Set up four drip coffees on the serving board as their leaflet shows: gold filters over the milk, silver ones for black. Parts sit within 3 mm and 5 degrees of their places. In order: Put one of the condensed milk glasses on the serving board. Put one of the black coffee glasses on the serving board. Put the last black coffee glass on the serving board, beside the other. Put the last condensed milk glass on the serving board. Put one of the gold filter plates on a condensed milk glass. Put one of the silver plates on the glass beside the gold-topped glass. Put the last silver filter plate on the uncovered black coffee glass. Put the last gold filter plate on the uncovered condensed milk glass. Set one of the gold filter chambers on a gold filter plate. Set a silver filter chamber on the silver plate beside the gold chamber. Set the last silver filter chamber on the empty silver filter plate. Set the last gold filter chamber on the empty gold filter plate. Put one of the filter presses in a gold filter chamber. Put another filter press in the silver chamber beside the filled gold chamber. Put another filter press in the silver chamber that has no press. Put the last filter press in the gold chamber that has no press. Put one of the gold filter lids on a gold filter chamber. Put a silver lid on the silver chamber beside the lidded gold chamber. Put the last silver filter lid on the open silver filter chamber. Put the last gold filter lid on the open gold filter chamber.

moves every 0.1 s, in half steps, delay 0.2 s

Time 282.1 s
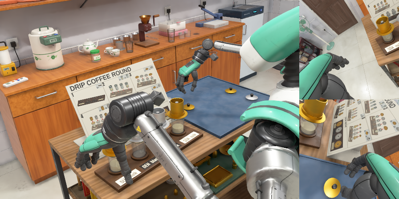C526 R533647571500600500404500471026t515527624i524568625m507569625r490540564l479539558e635610554 L468611390500600500580500440096t515512623i521394624m504394625r487393622l472396602e536607323

Rt500503500i500499500m500499500r500500498l500500498
Rt500499500i500501500m500500501r500500501l501500500
Rr500500501
R500498500499500498500
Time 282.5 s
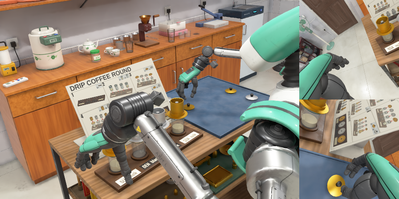C526 R533653571499600500404500471022t515529624i524566625m506567625r490540565l478539558e635611553 L468612390500600500580500440096t515512623i521394624m504394625r487393622l472396602e536607323

R500502500
R500514500
R501526502
R501532502
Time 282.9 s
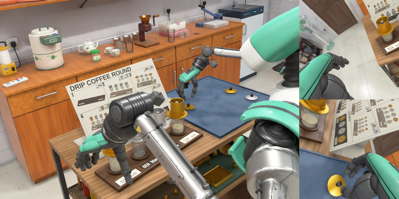C526 R533654571500600500404500471026t515527624i524567625m507568626r490540566l479539559e635611553 L468612390500600500580500440096t515512623i521394624m504394625r487393622l472396602e536607323

R499530502t500501500i500498500m500497499
R500526500t500502500i500499500
R500520500t500503500i500499500r500500498l500500498
R500514500t500499500m500501500r501500500l500500501
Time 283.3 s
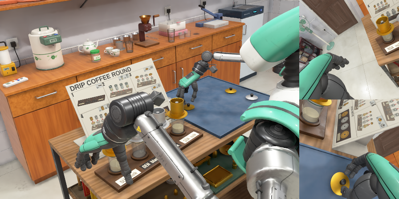C526 R533660571500600500404500471024t515527624i524566625m507566625r490540566l479539559e635613553 L468612390500600500580500440096t515512623i521394624m504394625r487393622l472396602e536607323

R500510500t500502500i500498500m500498500r500500499l500500499
Rt500500501i500499500m500499500r500500501l500500501
Rt500502500
Rt500501500i500498500m500499500
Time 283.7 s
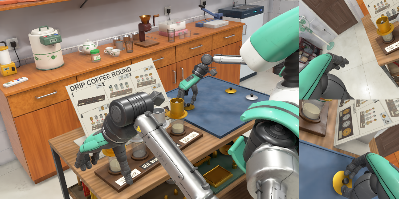C526 R533663571500600500404500471021t515529624i524565625m507564625r490540565l479539559e635614553 L468612390500600500580500440096t515512623i521394624m504394625r487393622l472396602e536607323

Rt500505500i500496500m500496500
Rt500504500i500496500
Rt500504500i500495500m500496500
Rt500504500i500495500m500496500
Rt500504500i500495500m500496500
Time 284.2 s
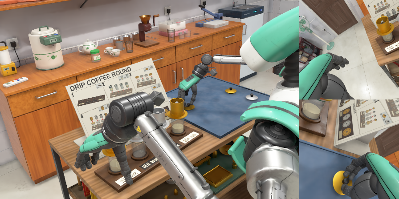C526 R533663571500600500404500471014t515532624i524561625m506561625r490540566l478539560e635614553 L468612390500600500580500440096t515512623i521394624m504394625r487393622l472396602e536607323

Rt500499500i500500499m500495500
Ri500501499m500498500
Rt500506498i499497499r500500499l500500499
Rt500508498i499496500m500500499r500500497l500500498
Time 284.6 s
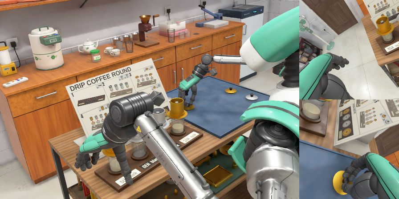C526 R533663571500600500404500471009t515534625i524558626m507557625r490540566l478539560e635614553 L468612390500600500580500440096t515512623i521394624m504394625r487393622l472396602e536607323

Rl501500497
Rt501505499r500500497
Rr500501498l501501498
Rr500501498
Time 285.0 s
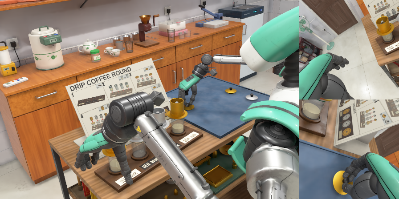C526 R533663571500600500404500471007t515535624i524558626m507557625r490540563l478539557e635614553 L468612390500600500580500440096t515512623i521394624m504394625r487393622l472396602e536607323

Rl500501499
R500496500
R499474498
R499448498
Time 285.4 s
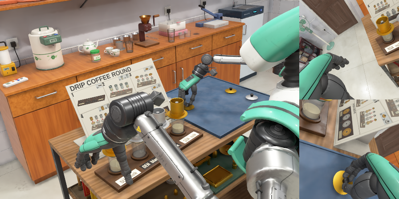C526 R533663571500600500404500471008t515535624i524558626m507557625r490541561l479540555e635614553 L468612390500600500580500440096t515512623i521394624m504394625r487393622l472396602e536607323

R496422495
R493406491
R488396480e485468504
R482396472
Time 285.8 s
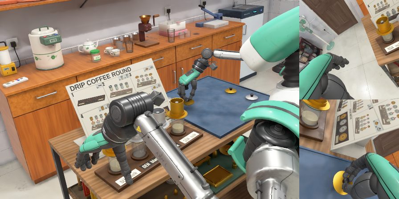C526 R533654571500600500404500471008t515535624i524558626m507557625r490541561l479540555e634612553 L468612390500600500580500440096t515512623i521394624m504394625r487393622l472396602e536607323

R472400458
R463410444
R454426432
R447442423
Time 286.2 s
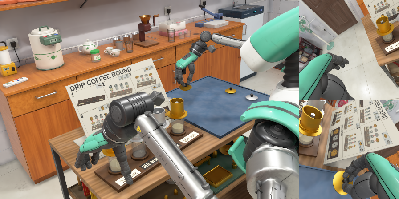C526 R529632565500600500404500471008t515535624i524558626m507557625r490541561l479540555e630606554 L468612390500600500580500440096t515512623i521394624m504394625r487393622l472396602e536607323

R443458414e445478495
R441472409e446478492
R440484407
R439494407
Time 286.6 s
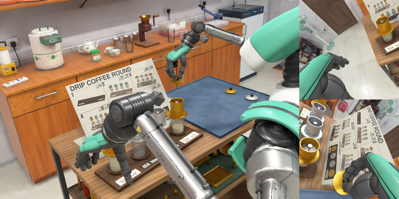C526 R518619550501600500404501471008t515535624i524558626m507557625r490541561l479540555e619602554 L468612390500600500580500440096t515512623i521394624m504394625r487393622l472396602e536607323

R437498408
R436500406
R438498405e432484473
R440498405e433482469
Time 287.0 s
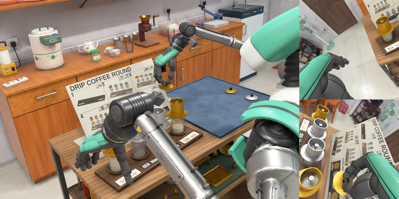C526 R505617530501600500404501471008t515535624i524558626m507557625r490541561l479540555e605599551 L468612390500600500580500440096t515512623i521394624m504394625r487393622l472396602e536606323

R439498407e431484463
R439500407e427486456
R439500407e430486451
R439500407e432484444
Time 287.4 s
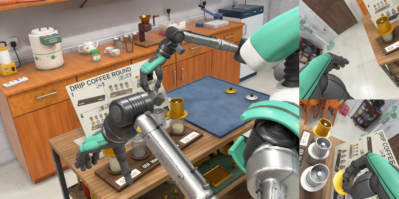C526 R492617510501600500404501471008t515535624i524558626m507557625r490541561l479540555e590596545 L468612390500600500580500440096t515512623i521394624m504394625r487393622l472396602e536607323

R438498405
R438496405
R439500407
R439502409e444486418
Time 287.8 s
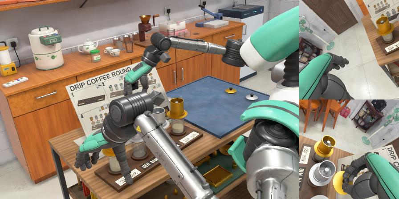C526 R479617491501600500404501471008t515535624i524558626m507557625r490541561l479540555e575592533 L468611390500600500580500440096t515512623i521394624m504394625r487393622l472396602e537606323

R442502412e453470414
R447500421e463464413
R457498437e474472424
R471500454e482490443
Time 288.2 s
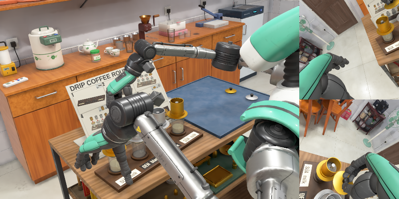C526 R466618471502600500404502471008t515535624i524558626m507557625r490541561l479540555e563589515 L468612390500600500580500440096t515512623i521394624m504394625r487393622l472396602e536607323

R483502478e489504470
R494500493e495506491
Re501502502
R501498502
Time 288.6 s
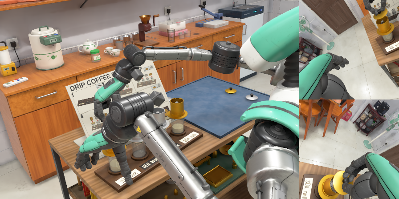C526 R460618461501600501404501471008t515535624i524558626m507557625r490541561l479540555e558586502 L468612390500600500580500440096t515512623i521394624m504394625r487393622l472396602e536607323

R501500502
R500510500
R500520500
R501526502
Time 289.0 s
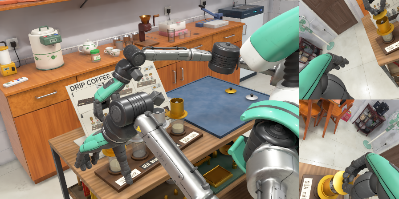C526 R459618461501600500404501471008t515535624i524558626m507557625r490541561l479540555e558586502 L468612390500600500580500440096t515512623i521394624m504394625r487393622l472396602e536607323

R501526502
R500520500
R500516500
R501512502
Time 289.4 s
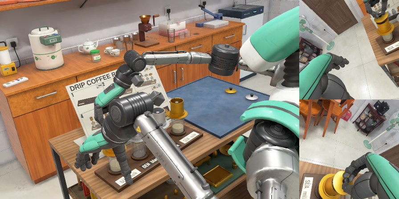C526 R459623461501600500404501471008t515535624i524558626m507557625r490541561l479540555e558588504 L468612390500600500580500440096t515512623i521394624m504394625r487393622l472396602e536607323

R501508502t501503500
Rt500501500i500499500m500499500
R502500499t500499500i500501500m500501500
Ri500502500m500502500
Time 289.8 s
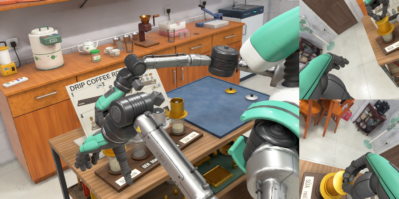C526 R459626461501600500404501471008t515535625i524558626m507557625r490541561l479540555e558590505 L468612390500600500580500440096t515512623i521394624m504394625r487393622l472396602e536607323

Rt500498500i500502500m500503500
Rt500498500i500503500m500503500
Rt500496500i500505500m500505500r500500501l500500501
Rr500500502l500500502
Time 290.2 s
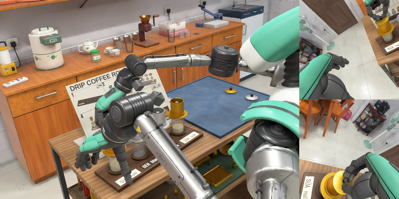C526 R459626461501600500404501471011t514533625i524560626m507559625r490541561l479540555e558590505 L468612390500600500580500440096t515512623i521394624m504394625r487393622l472396602e536607323

Rr500499503
Rt501499500i500500499r500499503l500500502
Rr500500502
Rr500500502
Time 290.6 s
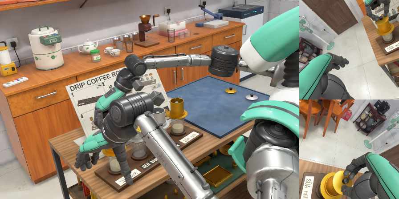C526 R459626461501600500404501471020t514530625i524565626m507564625r490541563l478540557e558590505 L468612390500600500580500440096t515512623i521394624m504394625r487393622l472396602e536607323

Rl500499501
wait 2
R503476503l501499501
R509454510
R530452533500502500500e522472540
